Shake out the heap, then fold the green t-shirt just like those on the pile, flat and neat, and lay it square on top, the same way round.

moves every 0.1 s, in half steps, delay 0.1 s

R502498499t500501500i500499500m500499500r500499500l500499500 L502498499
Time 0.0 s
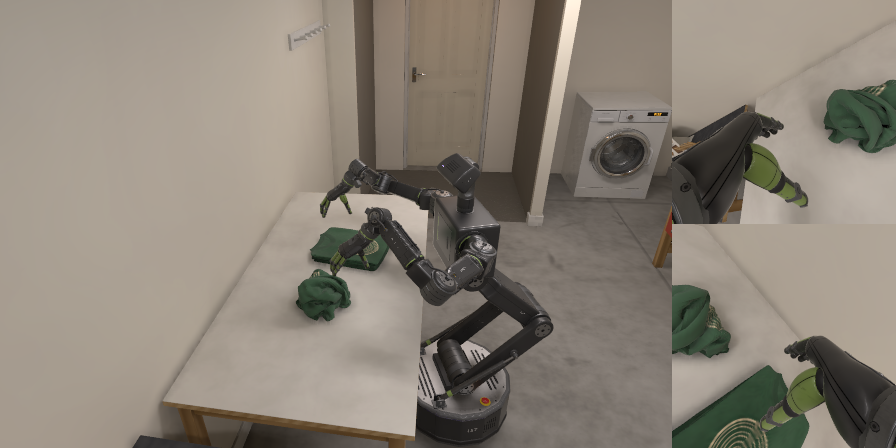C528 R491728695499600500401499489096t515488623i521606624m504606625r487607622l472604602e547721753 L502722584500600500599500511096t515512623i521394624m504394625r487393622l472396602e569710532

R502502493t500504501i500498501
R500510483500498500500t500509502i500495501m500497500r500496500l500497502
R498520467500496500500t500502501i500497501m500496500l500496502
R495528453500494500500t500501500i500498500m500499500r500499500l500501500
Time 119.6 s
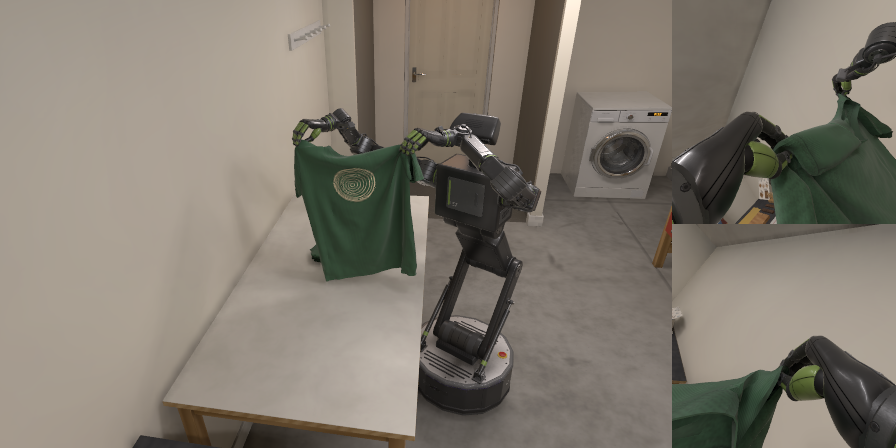C528 R461631663440564452450423460000t518550621i520560627m504549623r487549622l473551609e524671749 L558636643423557473554582518000t517453621i523441627m505445625r487451622l472449609e636653590

R508574499 L511578500
R494628502 L498624501e482552470
R492570501 L492564501
R501472502 L502470499
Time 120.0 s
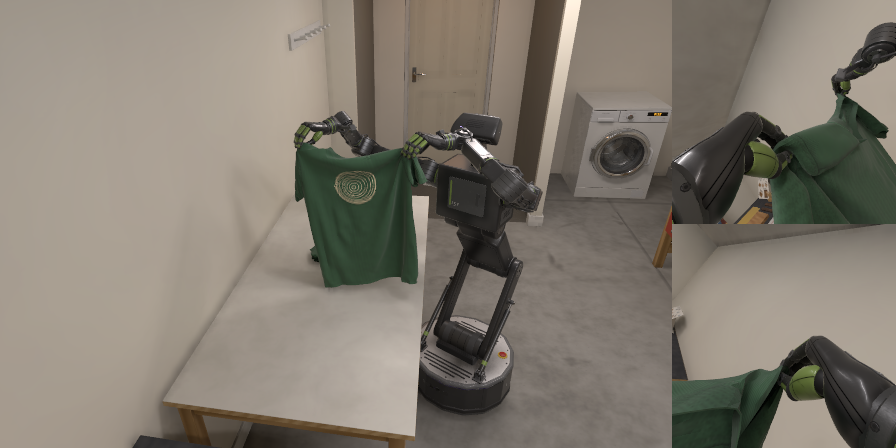C528 R461640663440564452450423460000t518550621i520560627m504549623r487549622l473551609e525673750 L558645643422557474554582518000t517453621i523441627m505445625r487451622l472449609e635655590

R511388500 L513390499
R518382497 L515386501
R515442499 L511444500
R501490502500500500500 L502488499
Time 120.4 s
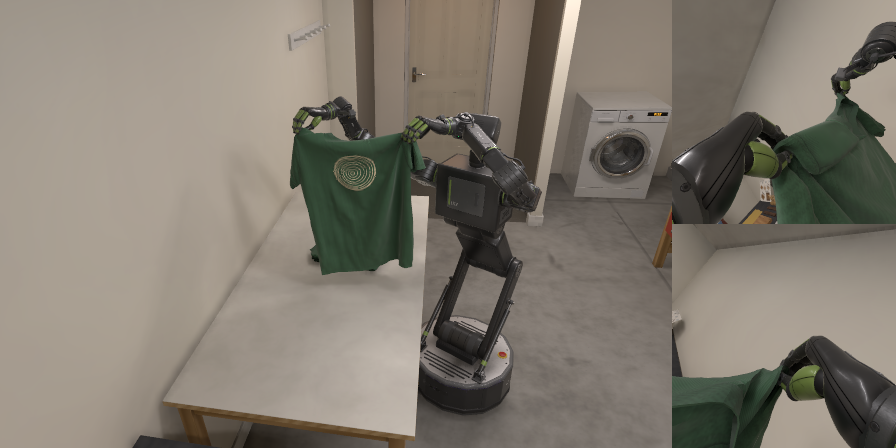C528 R463622662440564452450423460000t518550621i520560627m504549623r487549622l473551609e525665744 L559628643423557473554582518000t517453621i523441627m505445625r487451622l472449609e637649593

hold
hold
hold
R510494498
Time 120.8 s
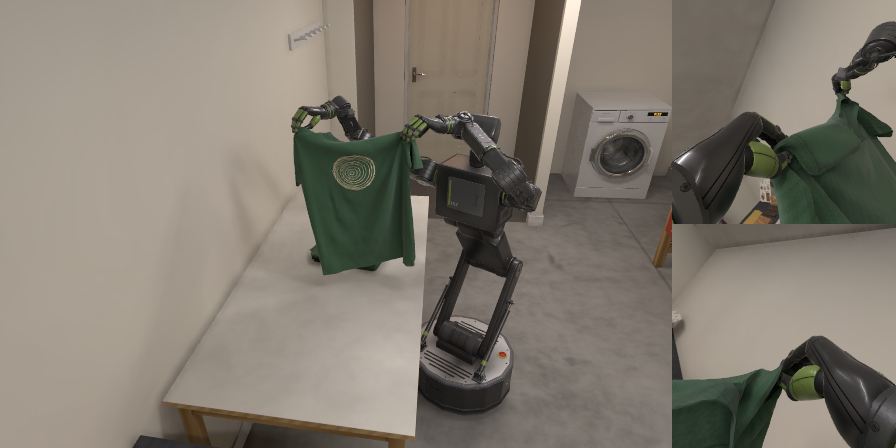C528 R461623663441565452449424460000t518550621i520560627m504549623r487549622l473551609e525664743 L558628643423558473555582518000t517453621i523441627m505445625r487451622l472449609e636649593

hold
hold
hold
hold
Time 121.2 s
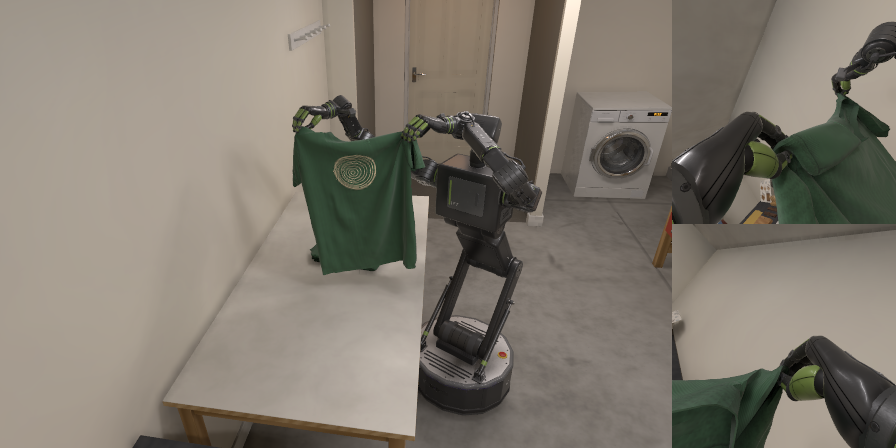C528 R462623663440564452450423460000t518550621i520560627m504549623r487549622l473551609e525664743 L559628643422557473554582518000t517453621i523441627m505445625r487451622l472449609e637649593

R501498497
hold
hold
hold
